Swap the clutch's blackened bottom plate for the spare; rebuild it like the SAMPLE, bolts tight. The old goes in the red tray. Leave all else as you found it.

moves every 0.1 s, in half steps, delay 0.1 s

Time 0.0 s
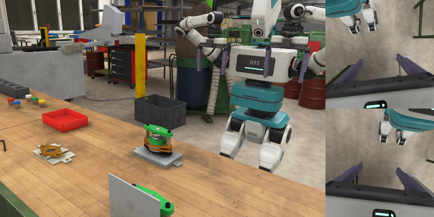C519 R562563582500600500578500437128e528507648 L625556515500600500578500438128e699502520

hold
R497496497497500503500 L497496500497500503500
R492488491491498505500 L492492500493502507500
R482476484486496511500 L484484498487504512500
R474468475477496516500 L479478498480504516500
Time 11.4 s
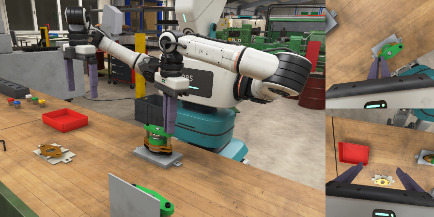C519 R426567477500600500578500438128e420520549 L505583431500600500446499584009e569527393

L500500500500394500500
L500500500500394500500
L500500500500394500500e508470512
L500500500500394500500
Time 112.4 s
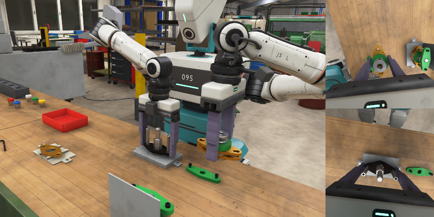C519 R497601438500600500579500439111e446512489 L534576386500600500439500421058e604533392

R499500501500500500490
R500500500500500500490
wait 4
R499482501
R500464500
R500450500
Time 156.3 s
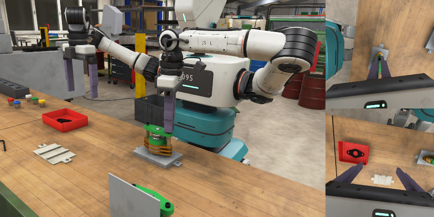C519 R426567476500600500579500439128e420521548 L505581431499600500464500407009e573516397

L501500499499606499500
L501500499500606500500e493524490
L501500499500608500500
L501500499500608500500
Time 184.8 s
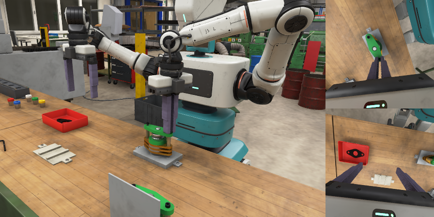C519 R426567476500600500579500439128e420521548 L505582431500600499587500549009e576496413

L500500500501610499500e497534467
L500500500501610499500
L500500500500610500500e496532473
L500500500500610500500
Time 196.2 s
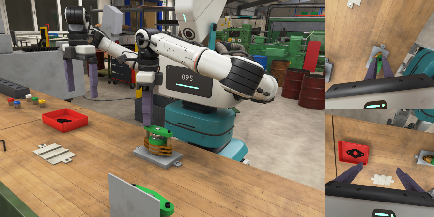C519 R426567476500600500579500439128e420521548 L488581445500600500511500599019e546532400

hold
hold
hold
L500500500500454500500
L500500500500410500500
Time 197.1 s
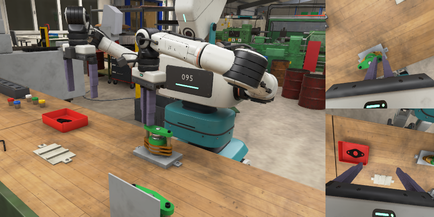C519 R426566476500600500579500439128e420521548 L488581445500600500434500575019e548528401

L500500500500392500500e508472509
L500500500500392500500
L500500500500392500500e510472510
L500500500500392500500
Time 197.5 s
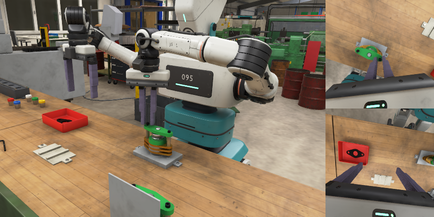C519 R426567476500600500579500439128e420521548 L488581445500600500400500504019e550522402

L500500500500392500500e508470512
L500500500500394500500
L500500500500394500500e509468516
L500500500500392500500
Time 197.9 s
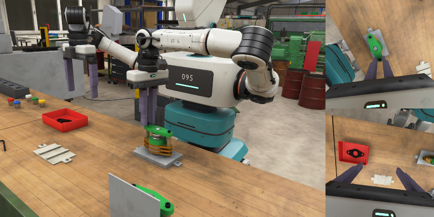C519 R426566476500600500579500439128e420521548 L488582445500600500428500431019e552516405

L500498500500392500500
L500500500500394500500e508468520
L500500500500394500500
L499500501500392500500e509466524
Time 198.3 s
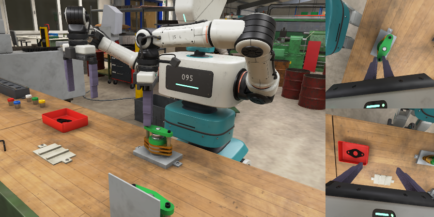C519 R426566476500600500579500439128e420521548 L488582445500600500501500400019e554509409

L499500501500392500500
L500498500500392500500e509466527
L500498500500392500500
L500500500500398500500e509468533
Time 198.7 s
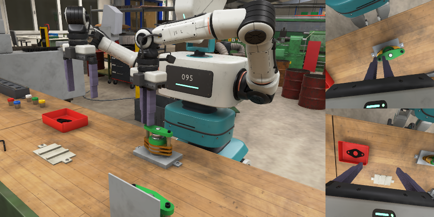C519 R426566476500600500579500439128e420521548 L488581445500600500573500432019e555502414

L500500500500420500500
L500500500499444501481
L500500500500468500500
L500500500500484500500
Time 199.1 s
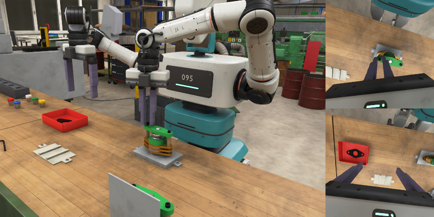C519 R426566476500600500579500439128e420521548 L488581445500600499598500480019e557496420

hold
hold
hold
hold
L500500500500544500500e499510484
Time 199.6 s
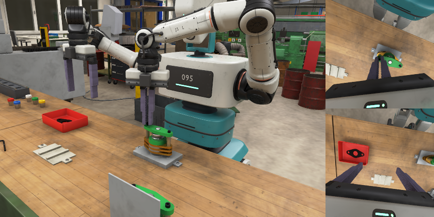C519 R426566476500600500579500439128e420521548 L488581445500600500599500484008e557496421

L500500500500590500500
L500500500501606499500e495532466
L500500500501606499500
L501500499500606500500e494534470
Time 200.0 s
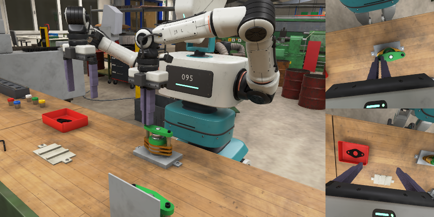C519 R426567476500600500579500439128e420521548 L488581445500600500570500429008e556500416

L501500499500608500500
L501500499500608500500e491532476
L501500499501606499500
L501500499500606500500e491530481
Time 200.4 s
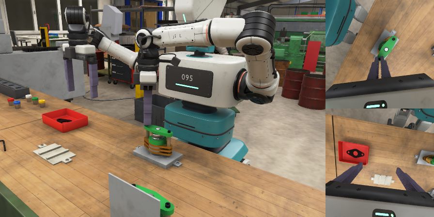C519 R426566476500600500579500439128e420521548 L488581445500600500497500400008e554508409

L501500499500606500500
L501500499499608499500e489528486
L501500499499608499500
L501500499500606500500e492528488
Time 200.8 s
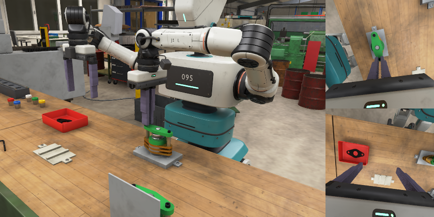C519 R426566476500600500579500439128e420521548 L488581445500600500426500433008e552515405

L500500497500606500500
L500500497500608500500e490528490
L500500497500608500500
L500500497499606501500e493522493
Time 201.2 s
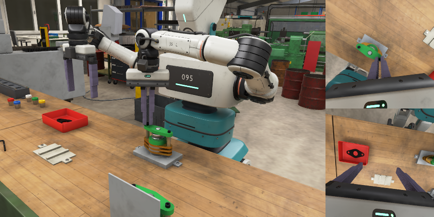C519 R426566476500600500579500439128e420521548 L488581445500600501400500508008e550521403

L500500497499606501500
L500500497500608500500
L500500497499608499500e490524496
L500500497499606501500
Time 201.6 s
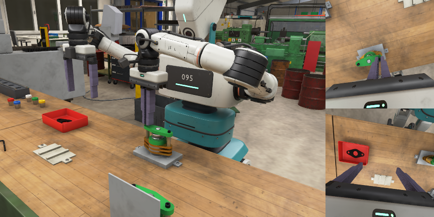C519 R426567476500600500579500439128e420521548 L488582445500600501437500577008e548527401

L500500497499606501500e493516498
L499500499500608500500
L499500499500604500500
L499500499500582500500
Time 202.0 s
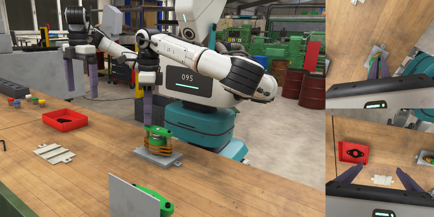C519 R426567476500600500579500439128e420521548 L488582445500600500512500599008e546532400

L499500499500556500511e497506500
L499500499500532500500
L499500499500516500500
hold
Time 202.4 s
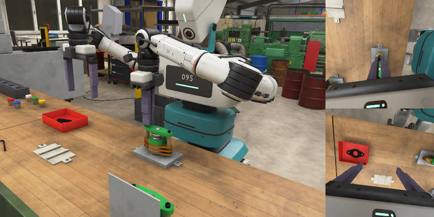C519 R426566476500600500579500439128e420521548 L488582445500600500547500588018e545535400

hold
hold
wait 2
L501500501500456500500
L501500501500412500500e508474503
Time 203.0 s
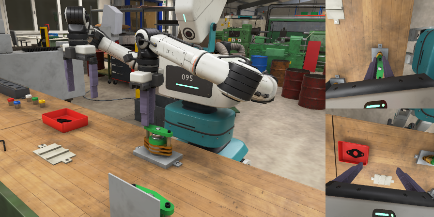C519 R426567476500600500579500439128e420521548 L488582445500600500548500588019e545535400

L500500500500394500500e518450508
L499500499499392501500
L500500500499392501500e513466507
L500500500500394500500
